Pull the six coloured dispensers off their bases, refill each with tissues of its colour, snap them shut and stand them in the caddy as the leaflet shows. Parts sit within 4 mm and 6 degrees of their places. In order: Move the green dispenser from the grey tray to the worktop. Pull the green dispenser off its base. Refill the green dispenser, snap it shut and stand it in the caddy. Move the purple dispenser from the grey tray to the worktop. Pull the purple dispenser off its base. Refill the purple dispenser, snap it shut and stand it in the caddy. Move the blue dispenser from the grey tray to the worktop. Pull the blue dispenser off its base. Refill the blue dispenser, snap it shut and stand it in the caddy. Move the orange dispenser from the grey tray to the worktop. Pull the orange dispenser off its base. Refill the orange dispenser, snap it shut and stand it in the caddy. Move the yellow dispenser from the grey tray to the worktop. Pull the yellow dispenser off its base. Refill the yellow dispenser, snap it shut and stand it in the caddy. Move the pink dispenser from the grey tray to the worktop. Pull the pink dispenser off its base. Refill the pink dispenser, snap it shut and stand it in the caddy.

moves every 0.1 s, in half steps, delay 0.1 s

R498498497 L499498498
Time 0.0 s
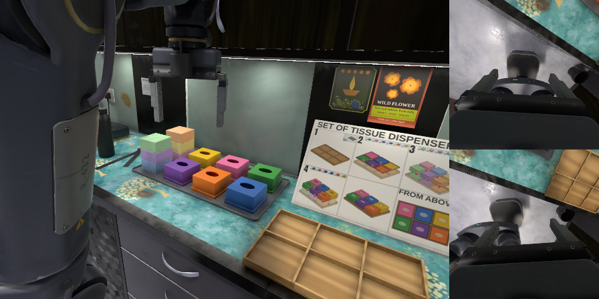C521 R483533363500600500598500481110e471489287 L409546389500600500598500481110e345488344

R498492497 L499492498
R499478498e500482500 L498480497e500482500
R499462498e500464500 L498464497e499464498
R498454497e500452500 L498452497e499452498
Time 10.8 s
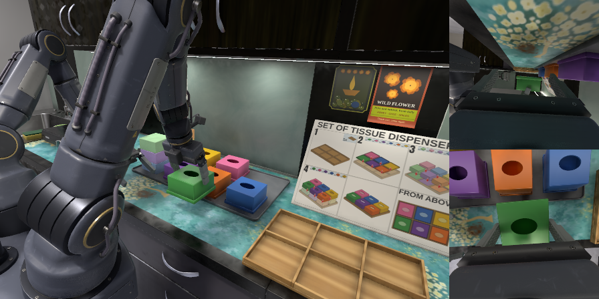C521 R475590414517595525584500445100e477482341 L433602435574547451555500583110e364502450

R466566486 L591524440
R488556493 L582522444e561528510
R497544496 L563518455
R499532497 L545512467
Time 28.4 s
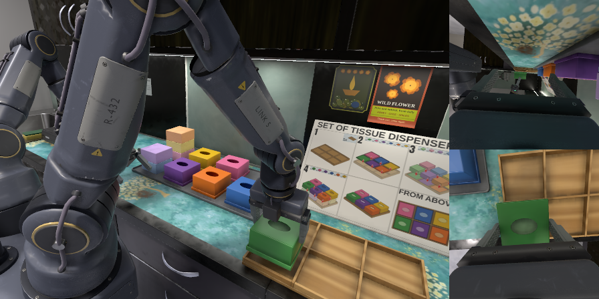C521 R534597365517595525583500445100e480484317 L428601439574547451555500583110e356503451

R500496500
hold
R498498499
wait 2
R496500498 L499500497
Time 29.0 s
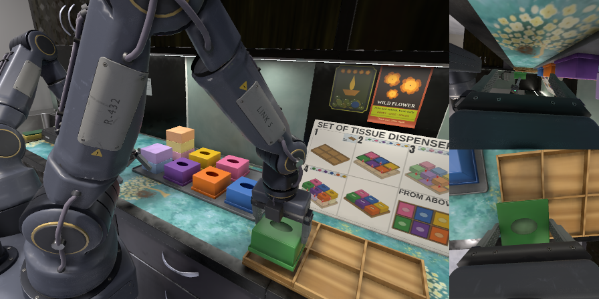C521 R535596365517595525583500445100e481484317 L427601439574547451555500583110e356503451

hold
hold
hold
R498506499
R498516499503500499500
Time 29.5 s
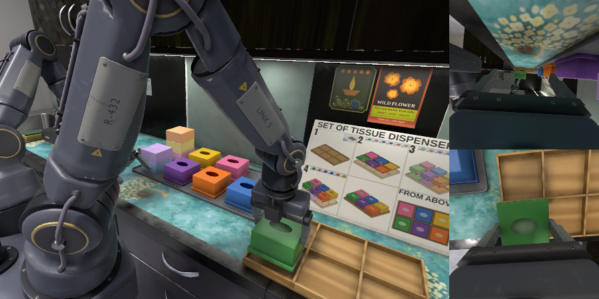C521 R534597364517595525583500445100e481484317 L428601439574547451555500583110e356503451

R498522499
R498520499
R496516498
R496516498
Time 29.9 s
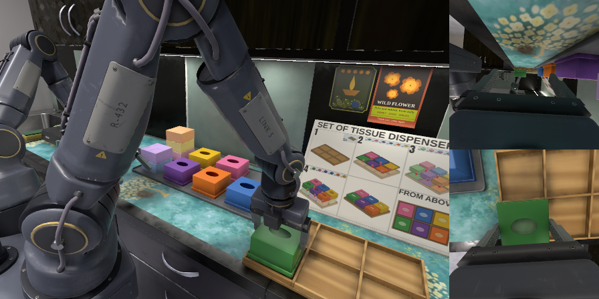C521 R534601365517595526583500445100e483486318 L428601439574547451555500583110e356503451

R499516497
R499516497
R499508497
R498502499
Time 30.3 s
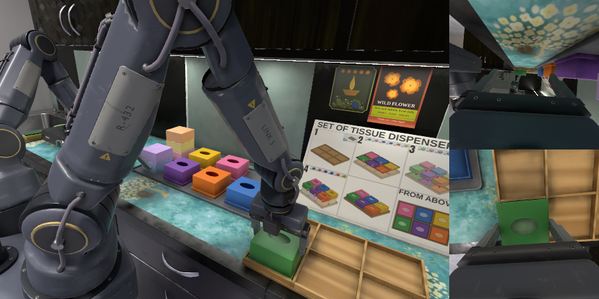C521 R534604364517595526583500445100e486487318 L428601439574547451555500583110e356503451

hold
hold
R498498499
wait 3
R498498499500500500510
R498498499500500500505
hold
hold
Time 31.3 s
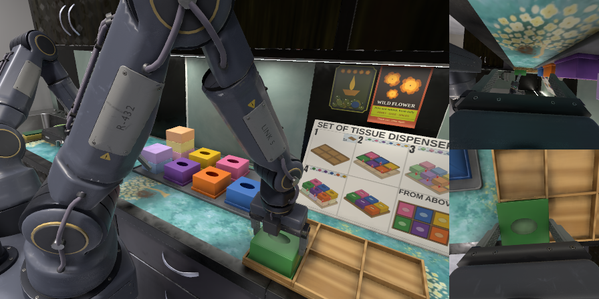C521 R534604364517595525583500445100e486487319 L428601439574547451555500583110e356503451

hold
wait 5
R501498498
hold
hold
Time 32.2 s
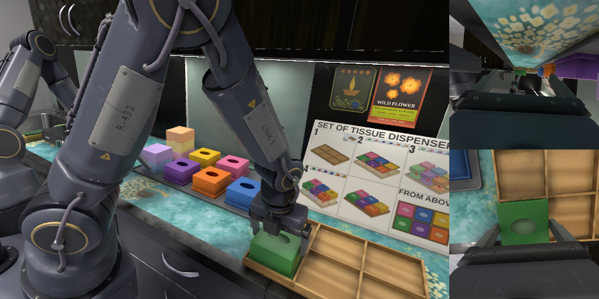C521 R535604364517595526583500445105e486487319 L428601439574547451555500583110e356503451

hold
R498472499
R494448503
R474442531500502500500
R452458563500502500505
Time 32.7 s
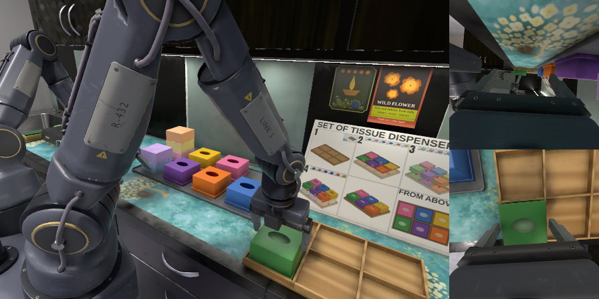C521 R534599365517595526583500445105e482485318 L428601439574547451555500583110e356503451

R437478587
R432492597500502500500
R429500598
R430502596
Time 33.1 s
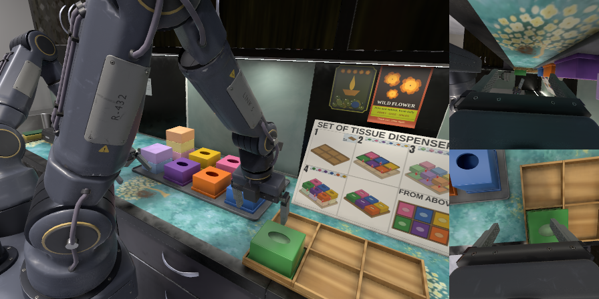C521 R523594380518595525583499444110e479483321 L428601439574547451555500583110e356503451

R430502596
R429502598500502500500
R428500600
R432500597
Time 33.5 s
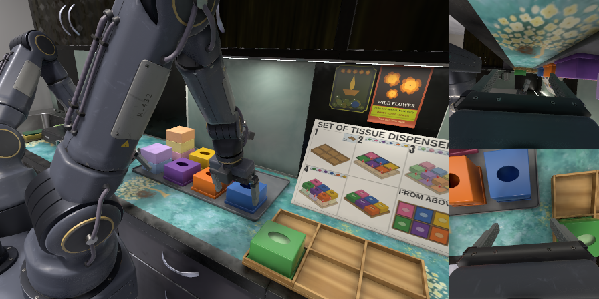C521 R509594401518595524582499443110e482484332 L428601439574547451555500583110e356503451

R431502594502502501500
R430502596
R431500594e497520580
R430500596e494524583
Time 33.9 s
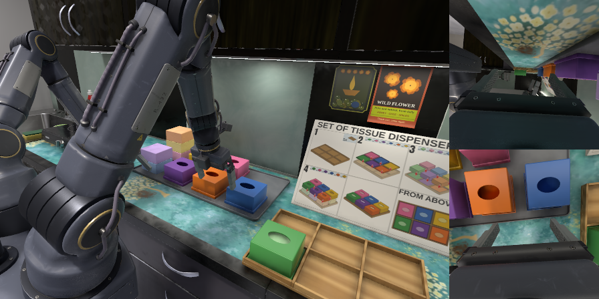C521 R495595421518595524581499442110e482486349 L428601439574547451555500583110e356503451

R432500597499502502500e484526585
R429502598e475528589
R430502596e473530583
R430500596
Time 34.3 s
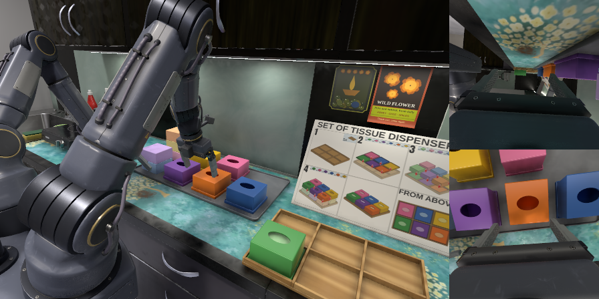C521 R481595441518596523581499441110e479491366 L427601439574547451555500583110e356503451

R435500590502502501500
R440500586
R452502567
R467500544
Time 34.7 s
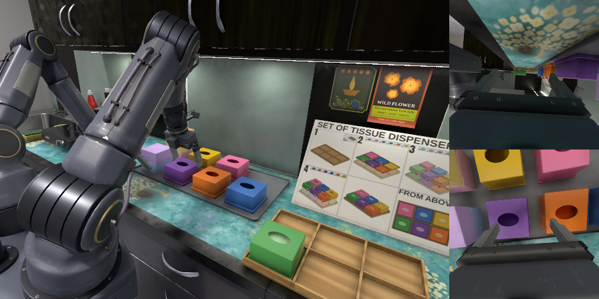C521 R467596460518596523580500440110e472498382 L427601439574547451555500583110e356503451

R481498522
hold
hold
hold
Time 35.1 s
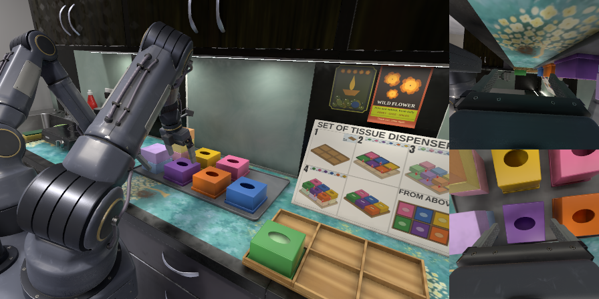C521 R463596467518596523580500440110e469501386 L427601439574547451555500583110e356503451

hold
hold
R504498497
hold
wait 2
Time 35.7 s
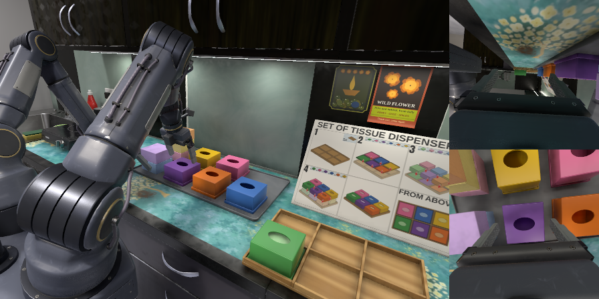C521 R463596467518596524580500440110e469501386 L427601439574547451555500583110e356503451

R501522498
R502544496
R502552496
R499540497
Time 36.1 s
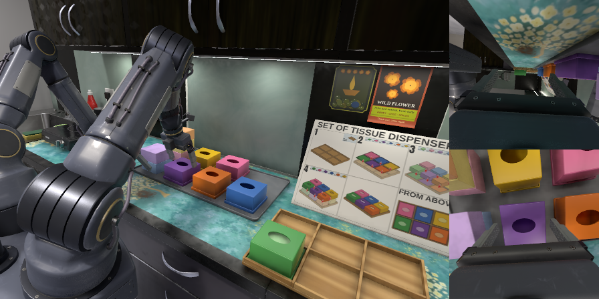C521 R463602467518596524580500440110e469503388 L427601439574547451555500583110e356503451

R499522497
hold
hold
R501498498500500500476
hold
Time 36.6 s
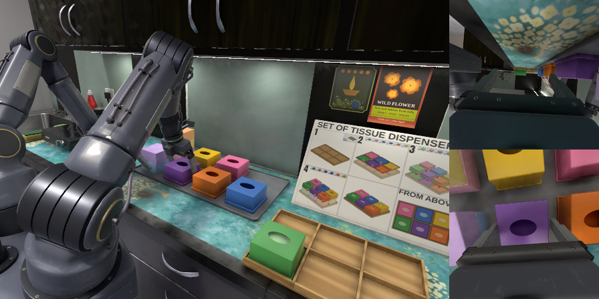C521 R463606467518596524580500440110e469505390 L427601439574547451555500583110e356503451

hold
hold
hold
hold
hold
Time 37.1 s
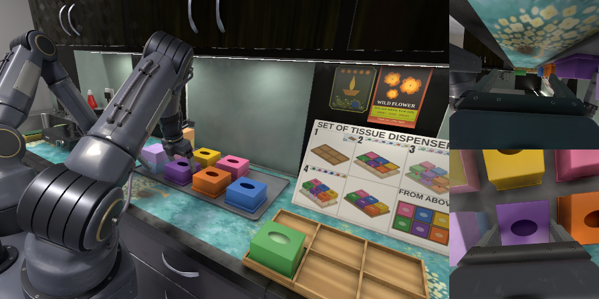C521 R463606467518596524580500440100e469505390 L427601439574547451555500583110e356503451

hold
R499474497
R499446497
R498414495e508470468
R498402487500498500500e508466459
R495404463e507456445
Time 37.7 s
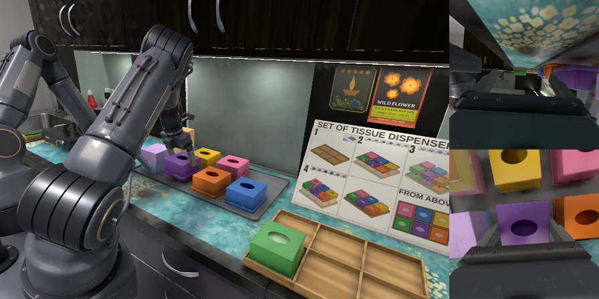C521 R463597466518596524580500440100e469501387 L427601439574547451555500583110e356503451

R489422437500498500500
R487456411500498500500
R490490397500496500500
R501520394
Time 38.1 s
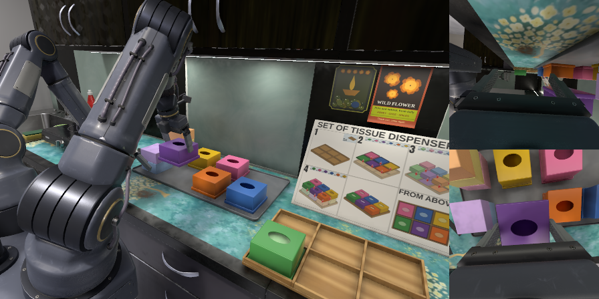C521 R461582456517595524581500442100e470491373 L427601439574547451555500583110e356503451

R511534395 L505500496
R519546397 L523504483
R524550404498498499500 L545510467
R527554408 L570518451
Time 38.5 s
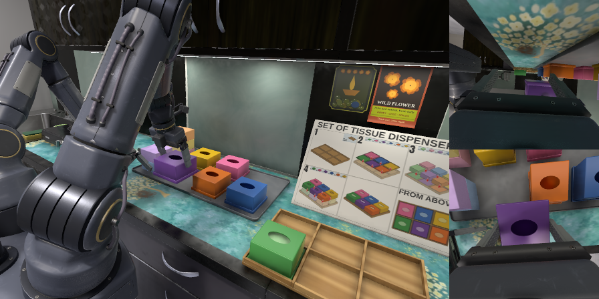C521 R463588435517595525582500443100e471485360 L429602438574547451555500583110e356503451

R529556409 L586524442
R527556421500498500500 L588524438
R520554438 L581522443
R512548461 L565516455
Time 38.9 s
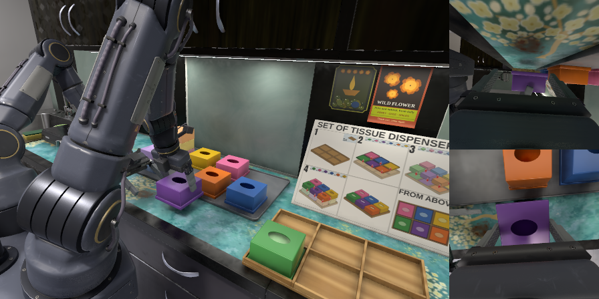C521 R468599417517595525583500444100e472483354 L445606427573547451556500583110e366509456

R503536481 L546510470
R498518495 L522504485
hold
R501500498
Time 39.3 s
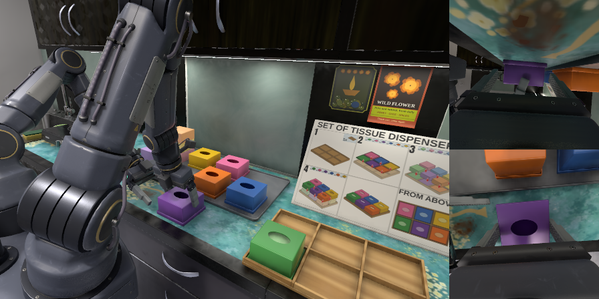C521 R470607412516596524583500445100e472484358 L455609421573547451556500583110e373514458

hold
L502500496
L518506487
L534510475
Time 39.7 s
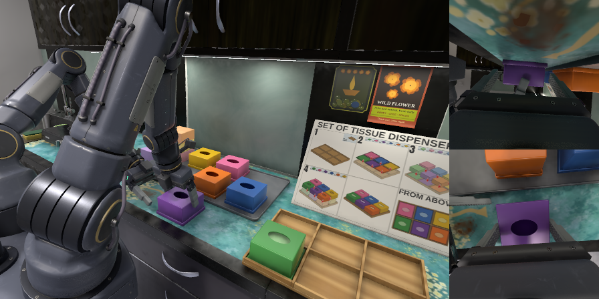C521 R470607412516596524583500444100e472484358 L456609420574547451555500583110e373514458

L540510472
L535506473500500500500
L520504484
hold
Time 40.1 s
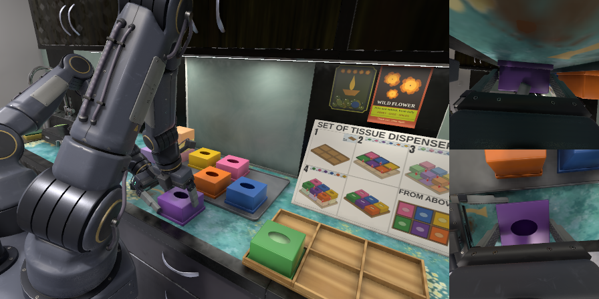C521 R470607412516596524583500444100e472484358 L463611415574547451555500583110e378519459

L501498498
L500498500500500500493
hold
hold
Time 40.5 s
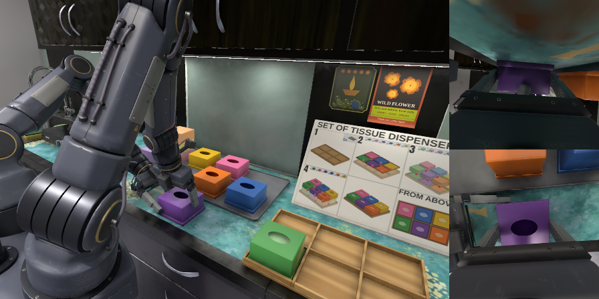C521 R470607412516596524583500444100e472484358 L464611415573547451555500583110e379519460

hold
L499498497
hold
hold
L498504499
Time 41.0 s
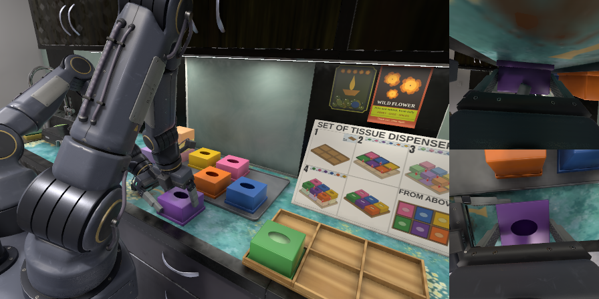C521 R470607412516596524583500444100e472484358 L464611415573547451555500583103e379519460

L498510499
L498512499
L499508497
R500492500 L499508497
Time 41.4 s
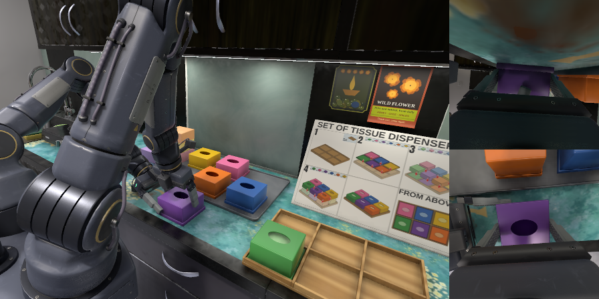C521 R470607412517596524583500444100e472484358 L464612415574547451556500583103e379521460

R500484500
R500470500 L498508499
R500464500
R500474500
